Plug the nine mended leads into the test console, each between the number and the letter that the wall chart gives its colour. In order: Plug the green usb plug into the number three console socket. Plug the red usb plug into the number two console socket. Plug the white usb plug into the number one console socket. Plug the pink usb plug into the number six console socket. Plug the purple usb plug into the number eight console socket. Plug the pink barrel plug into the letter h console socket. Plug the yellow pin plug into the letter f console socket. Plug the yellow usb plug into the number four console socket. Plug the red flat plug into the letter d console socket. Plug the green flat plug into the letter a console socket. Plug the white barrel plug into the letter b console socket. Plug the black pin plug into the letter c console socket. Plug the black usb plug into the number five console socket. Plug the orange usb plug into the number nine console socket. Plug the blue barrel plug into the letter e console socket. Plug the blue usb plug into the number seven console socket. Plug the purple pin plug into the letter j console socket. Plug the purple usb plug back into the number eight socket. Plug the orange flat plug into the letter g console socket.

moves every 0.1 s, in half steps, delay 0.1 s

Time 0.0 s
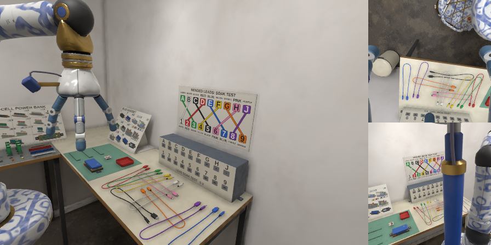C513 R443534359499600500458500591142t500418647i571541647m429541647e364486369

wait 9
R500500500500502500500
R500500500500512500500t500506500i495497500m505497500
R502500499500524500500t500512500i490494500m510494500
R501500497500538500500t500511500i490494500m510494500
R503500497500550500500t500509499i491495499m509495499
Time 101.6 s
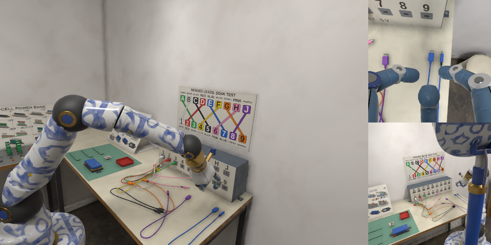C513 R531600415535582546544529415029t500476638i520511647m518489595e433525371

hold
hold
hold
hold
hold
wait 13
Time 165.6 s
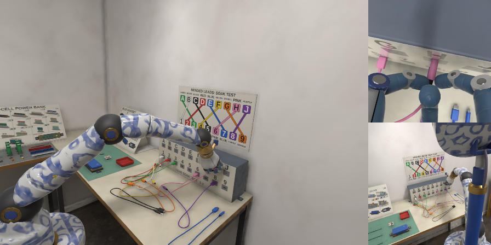C513 R540605454530582549553528420015t500490632i513509638m518490595e447541393

Rt500493501i504504503
Rt500490504i499502502
Rt500493504i497499502
hold
Ri499498502
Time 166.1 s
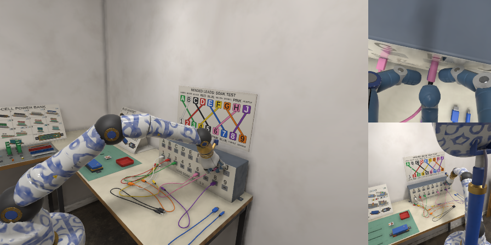C513 R540605455530582549553529420027t500477636i517511642m518490595e447541393

Rt500500501i501499502
Ri502500502
Ri502501502
Rt500502499i505503502m499501503
R493494494t500508495i514508494m474515534
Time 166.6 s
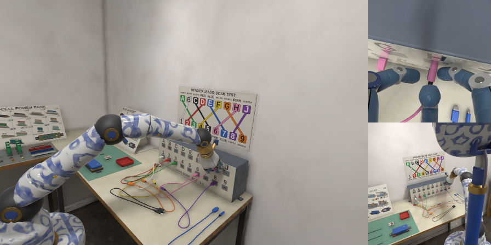C513 R540605455530582549553529420027t500477637i519511645m518490595e447541393

R482488481i508505487m469518537
R463480469498496501500
R446476463496488501500i497498493e463454465
R428478467493478503500i493496498e461456463
R416484476489468504500i490494499m498501501
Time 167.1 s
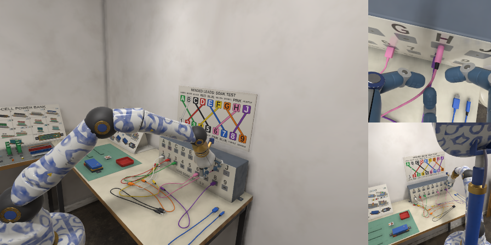C513 R531601448527583549557527422023t500485632i526515633m488507632e439531386

R410496493485460506500i489494499
R409508513483452506500t500502499i499499498m503498498
R411518529481446505500t500505497i497498496m507496495
R414522538479446501500t500499500i497498500m499500500
R414526545480446499500t500500499i495498500m501499500
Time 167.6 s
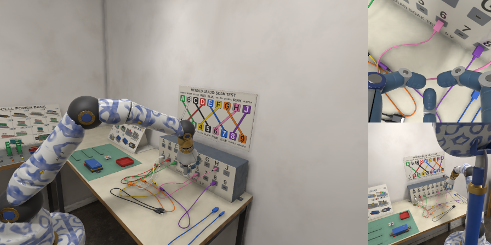C513 R507602450506590543583519448012t500488631i516509630m491506630e433526387

R415526547480444499500t500502499i493496498m504498498
R417526546482446496500t500499502i499500502m498501502
R417526546483446494500t500498502i501500502
R425522541485452493500
R442516532487462494500
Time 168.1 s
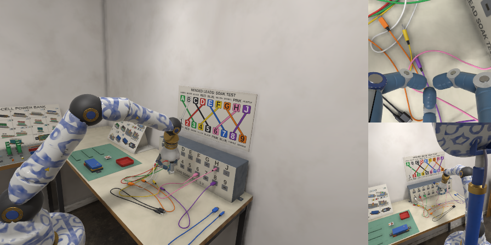C513 R484610461493596527599510492012t500486632i513507632m489507632e429526394

R459512522492474495500
R473508514495484498500
R484504508497490499500
hold
hold
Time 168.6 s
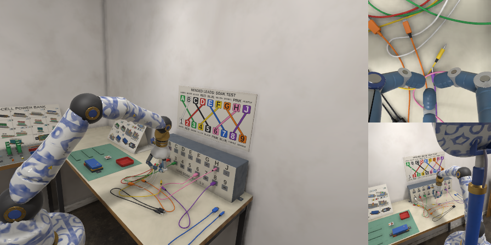C513 R475612466492598519599506511014t500485632i513507633m487507633e428526397

hold
Rm507496501
Rm510494495
Rm512493490
Rm512493489
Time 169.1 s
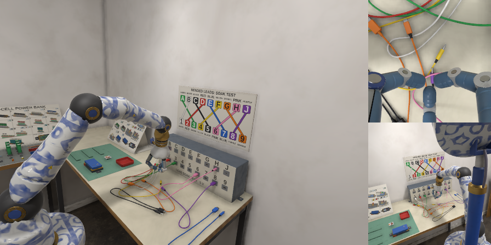C513 R476612466492598519599506511008t500485632i513507633m494503631e428526397

Rm511494488
Rm510494487
Rm509495487
Rm508495486
Rm507496486
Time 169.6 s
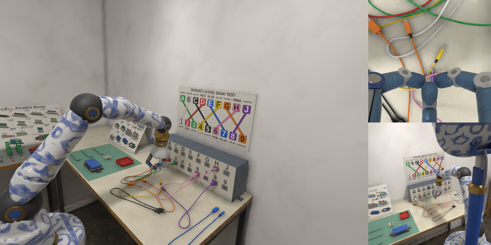C513 R476612466492598519599506510011t500485632i513507633m510494612e428526397

Rm506497486
Rm505497489
Rm503498494
hold
hold
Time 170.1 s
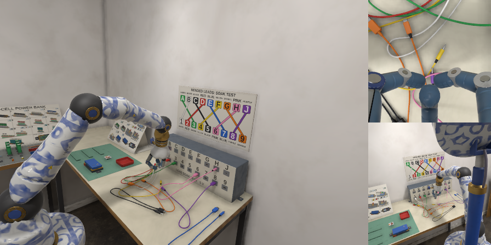C513 R476612466492598519599506510017t500485632i513507633m517490596e428526397

R500500500500508500500
R500504500500522500500
R500506500500532500500
R501506502500534500500
R498506501500532500500
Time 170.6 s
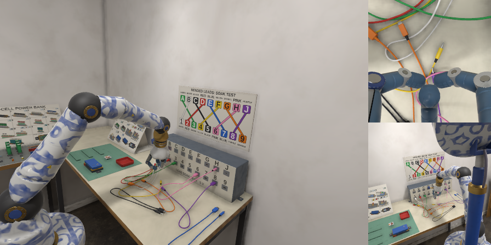C513 R476613466495598521600507493018t500485632i513507633m518490595e426525397

R500506500500532500500
R500506500500534500500
R499506503500534500500
R499524503500524500500
R500556500500510500500
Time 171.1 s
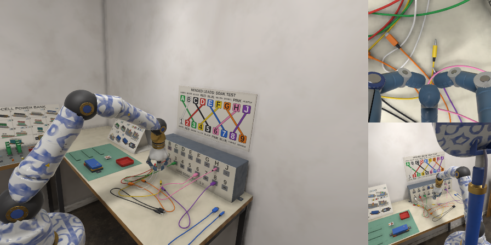C513 R476615466501598521593507464018t500485632i513507633m518490595e423524399

R502576499
R500578500e528520511
R498564501e524518508
R499544498
R506522500
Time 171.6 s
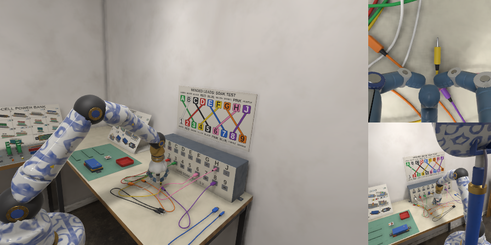C513 R476633466501598521592507462018t500485632i513507633m518490595e429529402

R520508501
R520504501
R509508501
R500508504
R497504510
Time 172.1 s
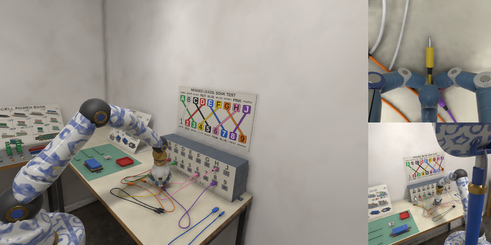C513 R479636467501598521592507462018t500485632i513507633m518490595e432531403

R499502513
R499500513
R500502511
R500506504
R500506500
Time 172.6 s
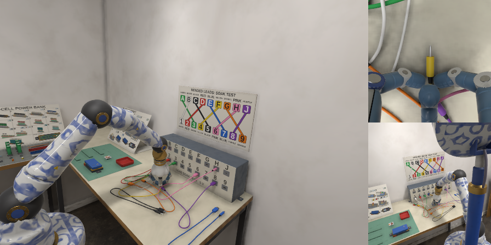C513 R478637470502598521592507462018t500485632i513507633m518490595e432532405

hold
hold
R500502500
hold
hold
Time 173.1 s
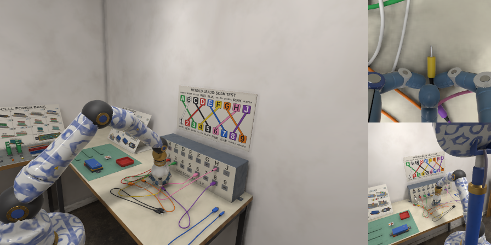C513 R478637470502598521592507462017t500485632i513507633m518490595e432532405

R500500500
hold
hold
Rt500501501i498500500m495503515
Rt500505501i496498500m479512537
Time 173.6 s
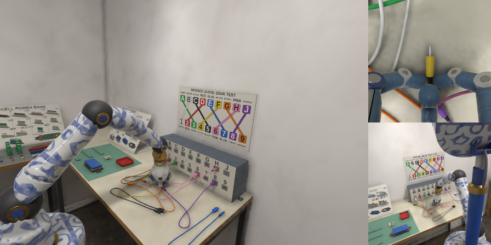C513 R478637470502598521592507462017t500485632i513507633m518490596e432532405

Ri496498500
Rt500505500i496497500m483510522
Rt500505500i495497500m492504511
Rt500506499i499498499m494503509
Rt500506499
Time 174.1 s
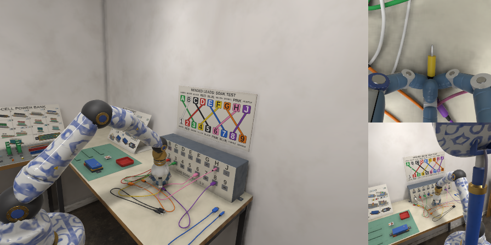C513 R478637470502598521592507462003t500489634i510507635m506498625e432532405

R501506502t500507499
Rt500507498
Rt500507498
Rt500508498
Rt500504498i496496497
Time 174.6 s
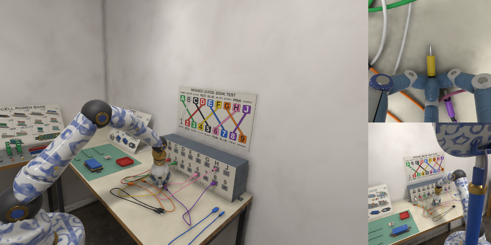C513 R478637470502598521592507462004t500492635i512509635m507500626e432532405

Rt500507494i491492492m498497502
Rt500511491i486489488m502495498
Rt500512491i485489487m505494492
Rm505494492
Rm504495492
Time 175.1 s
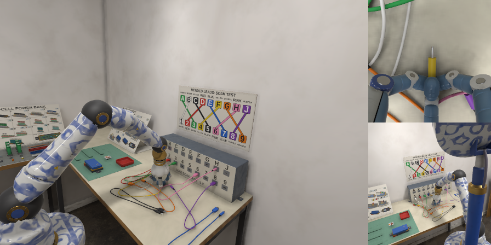C513 R478637470502598521592507462003t500494633i507508633m511496620e432532405

Rt500508495i490489490m504495492
Rt500507495m504496492
Rm504497491
Rm504498492
Ri491489491m503499493
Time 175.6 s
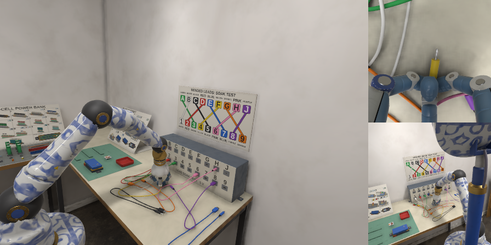C513 R478637470502598521592507462008t500495632i507509632m517490608e432532405

hold
hold
R500482500
R500460500
R500434500
